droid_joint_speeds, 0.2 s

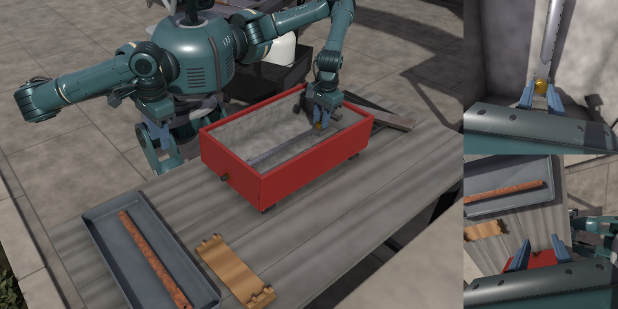R joints 123 71 -92 117 -66 111 -40, 343 -314 223, 1 1 -100, -100 1 -1, 42. L joints 124 48 -124 115 -72 74 145, 409 211 83, 0 0 -100, -100 5 0, 25. Torso joints 277. Base. Camera 1074 -653 799, -62 47 -62, 62 79 -2

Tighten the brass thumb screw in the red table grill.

[0.00, 0.00, 0.00, 0.00, 0.00, 0.00, 0.00, 0.62, -0.12, 0.05, 0.15, 0.00, -0.07, 0.10, -1.92, 1.00, 0.000, 0.000, 0.000, 0.00]
